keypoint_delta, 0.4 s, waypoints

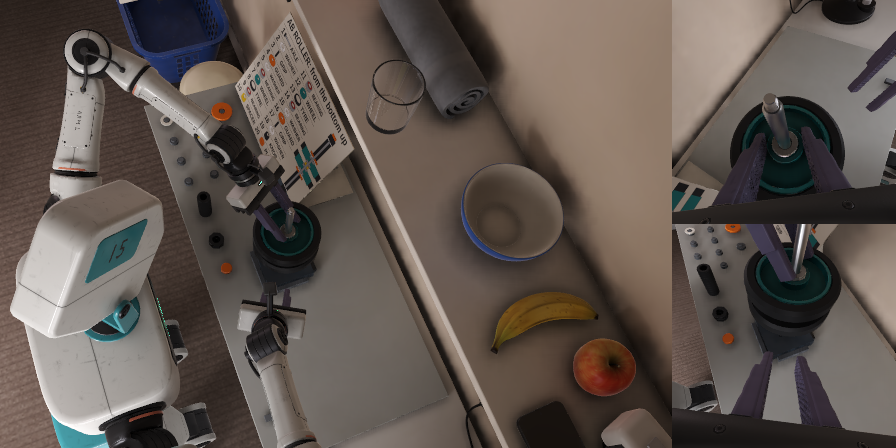R 44 1370 418, 8 79 61, 99 0 -13, 29. L 59 1339 566, 52 79 -33, -53 0 -85, 46. Base. Camera 1586, 12 91 39, 99 -13 0

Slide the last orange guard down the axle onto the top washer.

R499500500 L462467536487501475517500526 B500500500
